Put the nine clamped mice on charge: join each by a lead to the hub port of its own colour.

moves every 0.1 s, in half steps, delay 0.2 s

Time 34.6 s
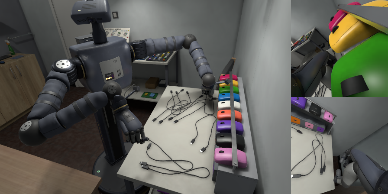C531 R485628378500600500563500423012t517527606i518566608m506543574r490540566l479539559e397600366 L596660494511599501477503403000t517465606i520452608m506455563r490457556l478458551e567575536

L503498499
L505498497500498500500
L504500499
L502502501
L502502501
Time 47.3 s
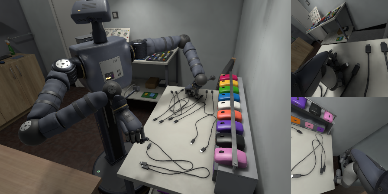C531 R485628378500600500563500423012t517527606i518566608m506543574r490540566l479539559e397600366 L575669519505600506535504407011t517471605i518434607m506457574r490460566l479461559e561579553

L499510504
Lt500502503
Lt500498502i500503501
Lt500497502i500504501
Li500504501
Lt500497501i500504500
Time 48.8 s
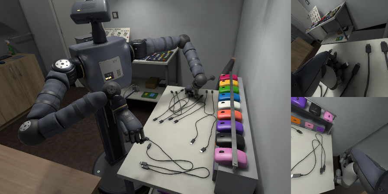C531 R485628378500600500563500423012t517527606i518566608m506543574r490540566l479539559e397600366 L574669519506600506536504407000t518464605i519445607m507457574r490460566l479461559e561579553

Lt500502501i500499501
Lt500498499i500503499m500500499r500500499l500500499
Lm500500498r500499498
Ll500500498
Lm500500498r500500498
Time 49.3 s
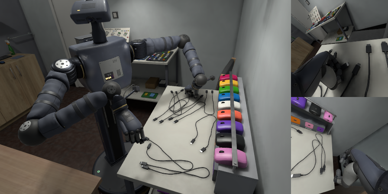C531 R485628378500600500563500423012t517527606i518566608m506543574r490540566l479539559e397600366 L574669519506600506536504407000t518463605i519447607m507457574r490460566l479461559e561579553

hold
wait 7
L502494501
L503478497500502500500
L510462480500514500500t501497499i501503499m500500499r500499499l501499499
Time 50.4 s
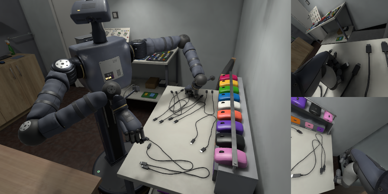C531 R485628378500600500563500423012t517527606i518566608m506543574r490540566l479539559e397600366 L574669519505600506536504407000t518462605i519448607m507457571r490460563l478461557e561579553

L516454461500528500500t501496499i501504498
L525464439501544498500t501495498m500499498r500499498l501499498
L535480423501556496500t501494498i501505497m500500497r500500497l500500498
L542492421501560496500t501493497i501506496m500500497r500500497l500500498
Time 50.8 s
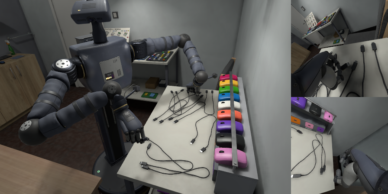C531 R485628378500600500563500423012t517527606i518566608m506543574r490540566l479539559e397600366 L577662514506600505521504402000t518462606i520449607m507457570r490459562l479460556e561578552

L543494430499554497500i501507496m500500497r500500497l500500498e517492451
L540496452499536497500t501492496i501508495m500500497l500499498e513492466
L537498476499520497500m500499498r500499498e503494482
L524500491m500499498l500499498
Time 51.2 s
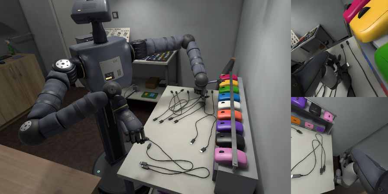C531 R485628378500600500563500423012t517527606i518566608m506543574r490540566l479539559e397600366 L586659497510600502481504402000t518462606i521449608m507456567r490459559l479460554e565576541

Lm500499498r500499498
hold
Lr499499499
R501502503
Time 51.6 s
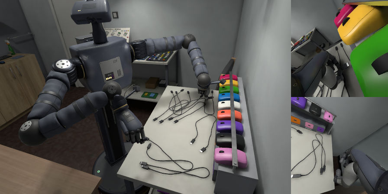C531 R485628378500600500563500423012t517527606i518566608m506543574r490540566l479539559e397600366 L591659495510599501475503403000t517462606i519449608m507455564r490458557l478459551e566576539

R511504518500496500500
R524510537500492500500
R538514558500490500500
R548518574500486500500
R555522584500484500500
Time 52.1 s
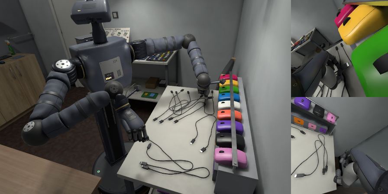C531 R487629382500600500566500425012t517527606i518566608m506543574r490540566l479539559e400601366 L590659495511599501475503403000t517462606i519449608m507455563r490457556l478459551e566576539

R558524589500482500500
R559522592500482500500e588500521
R560522590500482500500e586496525
R560524590500482500500
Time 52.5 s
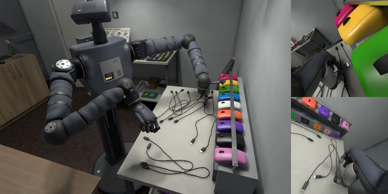C531 R499633400500600500574500433012t517527606i518566608m506543574r490540566l479539559e417605370 L590659495511599501476503403000t517462606i519449608m507455563r490457556l478459551e566576539

R559524592501482498500e581498536
R559522592501482498500e579486535
R557522591501482498500
R557522591500482500500
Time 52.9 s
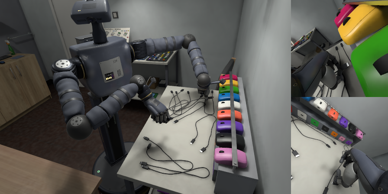C531 R512639420500600500582500443012t517527606i518566608m506543574r490540566l479539559e436604376 L590659495511599501476503403000t517462606i519449608m507455563r490457556l478459551e566576539

R558522589502482501500
R557522585501482498500e562496555
R551520579501484498500e557484552
R541514563501488498500e545486543
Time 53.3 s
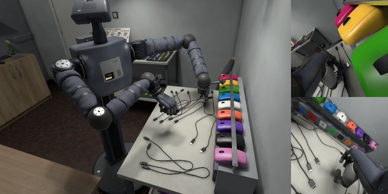C531 R525644439499600500589500455012t517527606i518566608m506543574r490540566l479539559e452604387 L590659496511599501476503403000t517462606i519449608m507455563r490457556l478459551e566576539

R530510545501492498500
R514506523
R502502507502498501500
hold
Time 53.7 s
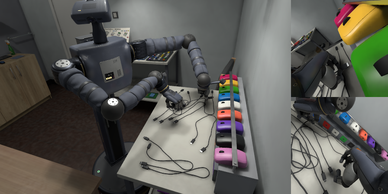C531 R534647454500600500593500464012t517527606i518566608m506543574r490540566l479539559e462601397 L590660496511599501476503403000t517462606i519449608m507455563r490457556l478459551e566576539

hold
L509502499501502504500
L516504497500506506500
L516506495500508506500
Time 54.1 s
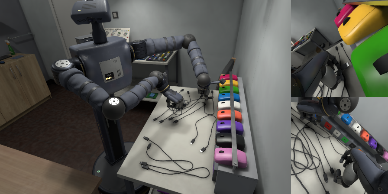C531 R535647455500600500594500465012t517527606i518566608m506543574r490540566l479539559e463601398 L590659495511599501476503403000t517462606i519449608m507455563r490457556l478459551e566576539

L516506495500506506500
L518504495498506506500
L516504497498506506500
L509502499
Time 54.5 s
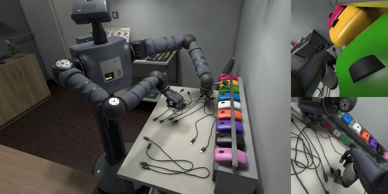C531 R535647455500600500594500465012t517527606i518566608m506543574r490540566l479539559e463601398 L594661495506600501471502404000t517462606i519449608m507455563r490457556l478459551e566576537

L503500499
hold
hold
L503500499500502500500
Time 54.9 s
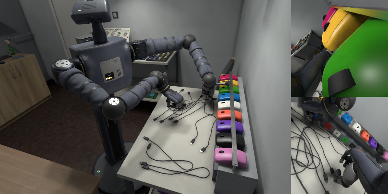C531 R535647455500600500594500465012t517527606i518566608m506543574r490540566l479539559e463601398 L596661494503600500469501405000t517462606i519449608m507455563r490457556l478459551e566576537

L505500497
L505500497
L503500499
L503500499
hold
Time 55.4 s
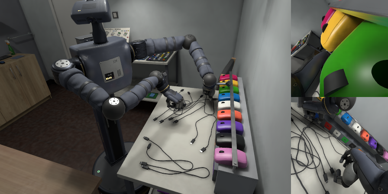C531 R535647455500600500594500465012t517527606i518566608m506543574r490540566l479539559e463601398 L597661494503600500468501405000t517462606i519449608m507455563r490457556l478459551e567576536

L503500499
L504498499
L505498497
L508498496t501491495i502509495m500500499r500499499
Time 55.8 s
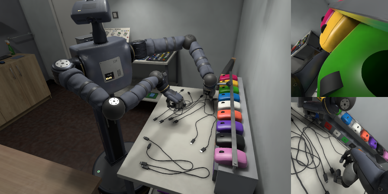C531 R535647455500600500594500465012t517527606i518566608m506543574r490540566l479539559e463601398 L597661493503600500468501405000t517462606i519449608m507455563r490457556l478459551e567576536

Lt501489494i502510493
L505500497500500500500t502487493i503512492
Lt502485491i503514490
L503498497t503484490i504515489
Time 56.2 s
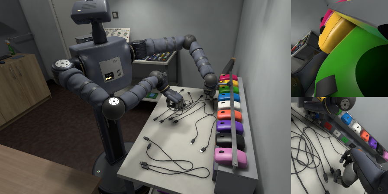C531 R535647455500600500594500465012t517527606i518566608m506543574r490540566l479539559e463601398 L598661493503600500468501405000t517462606i519449608m507455563r490457556l478459551e567576536

Lt503482488i504517487
L503496497499500497500
L503494497497500495500
L505492497495500494500
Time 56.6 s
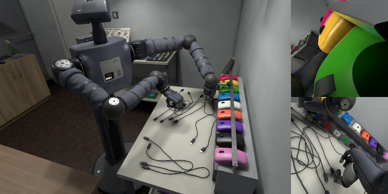C531 R535647455500600500594500465012t517527606i518566608m506543574r490540566l479539559e463601398 L598661493503600500468501405000t517461607i519449608m507455562r490457556l478459551e567576536

L505492497495500494500
L505490497496498492500
L503490497498498493500
hold
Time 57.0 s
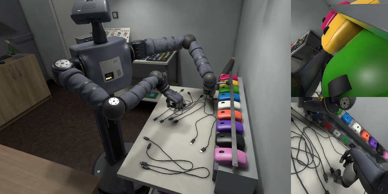C531 R535647455500600500594500465012t517527606i518566608m506543574r490540566l479539559e463601398 L598660493506600498468500405000t517461607i519448608m507455562r490457556l478459551e566576537

L505496497499500497500
hold
hold
L504496499
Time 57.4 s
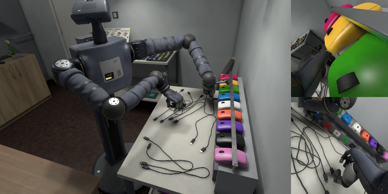C531 R535647455500600500594500465012t517527606i518566608m506543574r490540566l479539559e463601398 L598660493508600497468500405000t517461607i519448608m507455562r490457556l478459551e566576538

L507496498
L508496496
L510496495
L514496496
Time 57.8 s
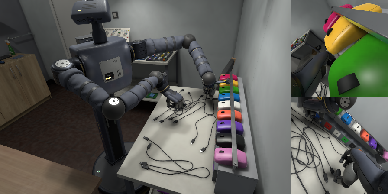C531 R535647455500600500594500465012t517527606i518566608m506543574r490540566l479539559e463601398 L598660493508600497468500405000t517461607i519448609m507455562r490457556l478459551e566576538

L514496494
hold
hold
hold
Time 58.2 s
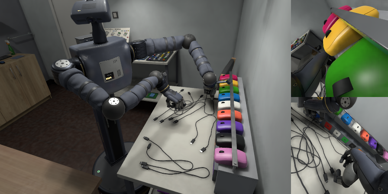C531 R535647455500600500594500465012t517527606i518566608m506543574r490540566l479539559e463601398 L599659493508600497468500405000t516461607i519448609m507455562r490457556l478459551e566576537

R488502484 L504498499
R470502468 L500500500t503488493i503510491m500500502r500501502l500500501
R453500450 Lt502500497i500497497m500501504r500501503l501502505
R439500439e441500440 L497496501t501509499i498487499m499501509r500502508
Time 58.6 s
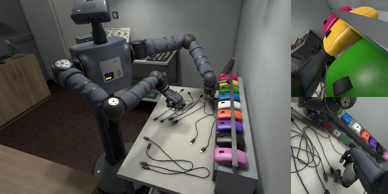C531 R534647454500600500594500465012t517527606i518566608m506543574r490540566l479539559e462601397 L599659493509600497468500405000t516461607i519448609m507455562r490457556l478459551e566576537

R435500433e431504439 L483486507t501510500i498486500m499501506r500502507l501502506
R436500436 L464478514500496500500t500510502
R447500448 L444474526500480500500t500504501i499496500m500500502r500501503l500500503
R461500463 L428478536501460498500m500500504
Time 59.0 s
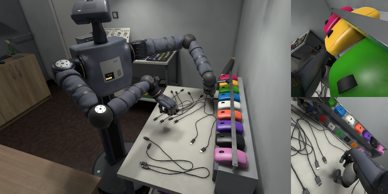C531 R522647441500600500594500465012t517527606i518566608m506543574r490540566l479539559e450602384 L598658493509600497468500405005t517468605i518438607m506457570r490459563l479461557e566575539

R479500481 L424488543501440496500i500501500
L425496544501428496500e493502523
L429502545503424499500e493502523
R502500501 L432504544503422499500e492504527
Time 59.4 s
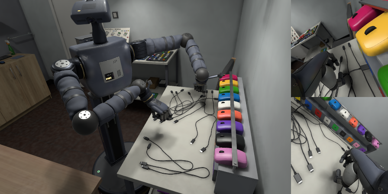C531 R513647432500600500594500465012t517527606i518566608m506543574r490540566l479539559e439601377 L584654500512599499495500400011t517472606i517434607m506457573r490460566l478461560e564576546

L434506542503422497500
L435504540505422497500
L434504542504422499500
L434504542504422499500
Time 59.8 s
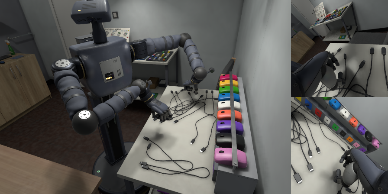C531 R513648432500600500594500465012t517527606i518566608m506543574r490540566l479539559e439600377 L569654510513599508550501413011t517472606i517434608m506457574r490460566l479461560e561576552

L436506543504422501500
L437506541504424501500
L440504538504428501500
L447502536504434501500e435510568
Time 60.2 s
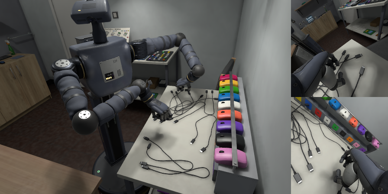C531 R513647432500600500594500465012t517527606i518566608m506543574r490540566l479539559e439600377 L555655519506598517590502456011t517472606i517434608m506457574r490460566l479461560e554578565

L457502530504446501500
L468502521502462501500
L484502512500480500500
L495500503
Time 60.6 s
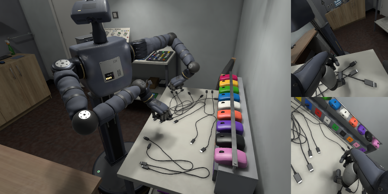C531 R513647433500600500594500465012t517527606i518566608m506543574r490540566l479539559e440600377 L543656527496598521600503503011t517472606i517434608m506457574r490460566l479461560e541579579

hold
hold
L497508522
L493516544
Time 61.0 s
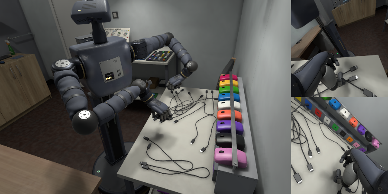C531 R513647432500600500594500465012t517527606i518566608m506543574r490540566l479539559e440600377 L540656528494598520599503512011t517472606i517434608m506457574r490460566l479461560e537579582

L489524562
L488530565500502500500e461500525
L493538548e479504512
L497540522
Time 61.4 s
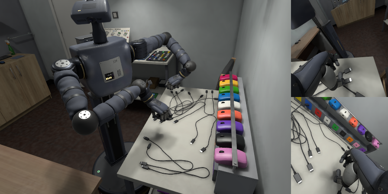C531 R513647432500600500594500465012t517527606i518566608m506543574r490540566l479539559e440600377 L539659536494598520599503512011t517472606i517434608m506457574r490460566l479461560e532579586

L500532506
L500522500
L500512494e521492486
L500506485e524488484
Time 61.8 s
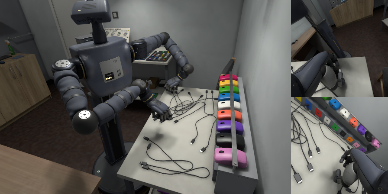C531 R513647432500600500594500465012t517527606i518566608m506543574r490540566l479539559e440600377 L538667543494598520599503511011t517472606i517434608m506457574r490460566l479461560e531579587

L502502482e519498485
L502500482
L502500482
L501500484
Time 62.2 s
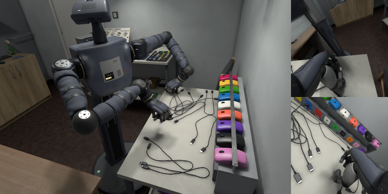C531 R513647432500600500594500465012t517527606i518566608m506543574r490540566l479539559e440600377 L538669541494598520599503511011t518471606i517434608m506457574r490460566l479461560e535578584

L501500484
L502500482
L502500482e522494484
L503502484
